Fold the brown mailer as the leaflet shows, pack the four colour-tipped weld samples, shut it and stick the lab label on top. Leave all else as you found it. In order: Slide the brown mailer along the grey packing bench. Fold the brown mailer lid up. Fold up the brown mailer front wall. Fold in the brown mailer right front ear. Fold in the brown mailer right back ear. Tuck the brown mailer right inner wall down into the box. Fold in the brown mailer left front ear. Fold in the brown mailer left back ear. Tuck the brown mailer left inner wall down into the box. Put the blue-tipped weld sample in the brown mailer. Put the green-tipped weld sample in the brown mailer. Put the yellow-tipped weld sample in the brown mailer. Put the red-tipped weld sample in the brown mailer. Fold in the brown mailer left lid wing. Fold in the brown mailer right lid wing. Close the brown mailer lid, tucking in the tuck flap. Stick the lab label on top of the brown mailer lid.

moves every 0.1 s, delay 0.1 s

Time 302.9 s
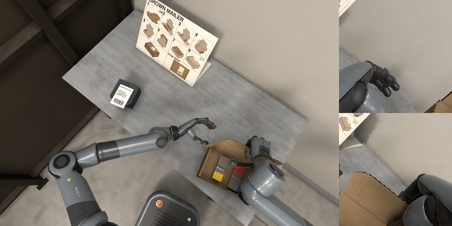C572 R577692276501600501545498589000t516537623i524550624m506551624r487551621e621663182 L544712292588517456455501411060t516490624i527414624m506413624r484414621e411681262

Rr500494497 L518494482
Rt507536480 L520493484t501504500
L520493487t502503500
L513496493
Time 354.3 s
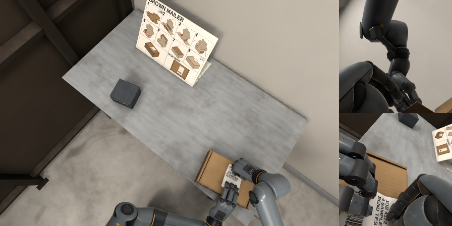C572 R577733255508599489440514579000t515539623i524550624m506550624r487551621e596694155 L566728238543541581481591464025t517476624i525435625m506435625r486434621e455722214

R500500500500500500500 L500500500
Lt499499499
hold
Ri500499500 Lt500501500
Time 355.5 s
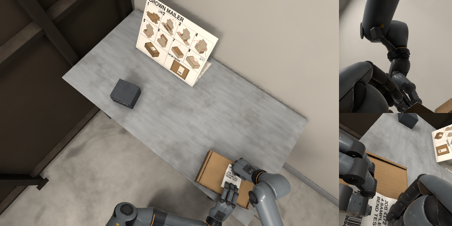C572 R577733255508599490440513579000t515539623i524549624m506550624r487551621e596694155 L566728238543540581481591464026t517477623i525435625m506435625r486434621e455722214

R502510498
R502511498i500501500
hold
R502511498
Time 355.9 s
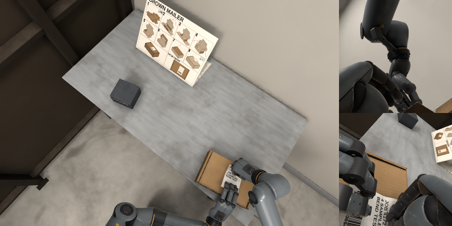C572 R577733255508599490440513579000t515539623i524548624m506550624r487551621e596694155 L566728238543540581481591464026t517477623i525435625m506435625r486434621e455722214

Rt501503499 Lt499500501
hold
hold
Ri500502500
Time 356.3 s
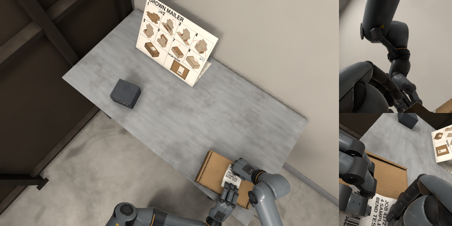C572 R577733255508599490440513579000t515539623i524548623m506549624r487551621e596694155 L566728237543540581481591464026t517477624i525435625m506435625r486434621e455722214

hold
Ri500502501
hold
L501500501497500502500
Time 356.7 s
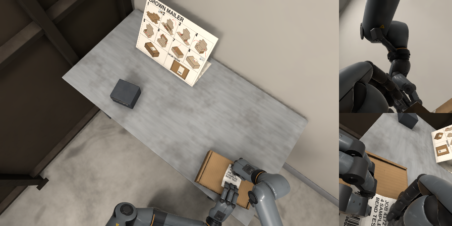C572 R577733255508599490440513579000t515539623i524548623m506549623r487551621e596694155 L566728237543540581481591464026t517477624i525435625m506435625r486434621e455722214

L501500500493500504500
L500500498490500505500t499500499
L499500497490500505500
Rt500503499i500503501 L499498495491500505500
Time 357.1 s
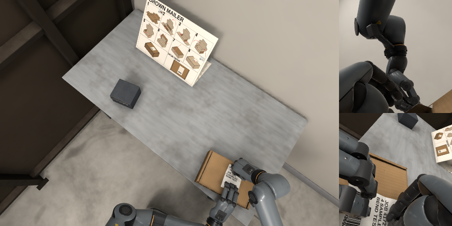C572 R577733255508599490440513579000t515538623i524548623m506549623r487551621e596694155 L566728237539553575475585453026t517477624i525435625m506435625r486434621e454723213

Rt500503499 L498496493491500504500
Rm500501501 L497496491492501503500t498501500
Rt501505499i500503501m500501501 L498497492494501503500
Rt502512496i500499499m500499500 L498497493495500503500t499500500
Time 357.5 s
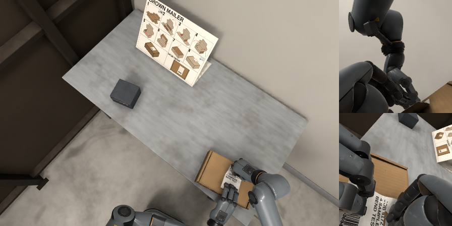C572 R577733255508599490440513579000t515538623i524547623m506549623r487551621e596694155 L565727234537562569471578445026t516477624i525435625m506435625r486434621e453724211

Rt503518493i500495498m500497499 L499499496495500503500t501498500
L499500497496500502500t501496500
Rt504517494 L499500497497500502500t501495500
Ri500495498 L500499498498500501500
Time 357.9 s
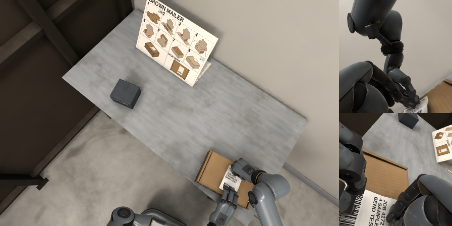C572 R577734255508599490440513579000t514540622i523547623m506548623r487551621e596694155 L563727232535567565468574441022t516473624i525435625m506435625r486434621e453725209

Rt504517494i500494498
L501501502
hold
hold
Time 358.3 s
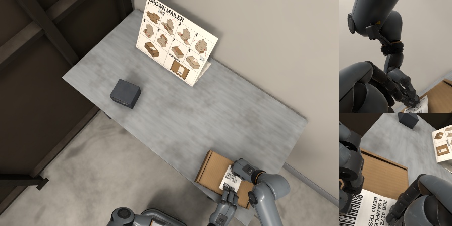C572 R577733255508599490440513579000t514540623i523546623m506548623r487551621e596694155 L563726232535568565468573440021t517472624i525435625m506435625r486434621e453725209

hold
hold
L502502502
hold
